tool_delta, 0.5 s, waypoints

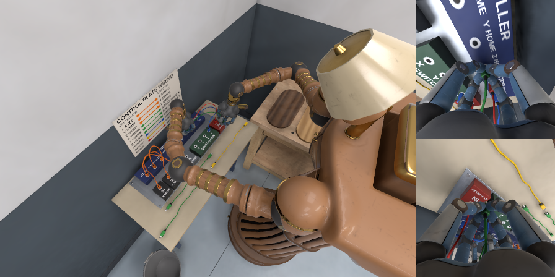R 88 1092 829, -21 98 -3, -60 -15 -79, 9, tips 0 -14 178, 14 0 178, 0 15 178, -15 0 177. L -158 1147 799, 9 99 11, -99 7 14, 9, tips 0 12 176, 13 0 178, 1 -16 178, -16 -1 176. Base. Camera 1221, -1 84 54, 100 1 0

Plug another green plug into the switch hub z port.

R499500500500500500491t500521486i468500477m500468478r529500480 L500500503500500500506t500504500i503500500m500497500r496500500 B500500500
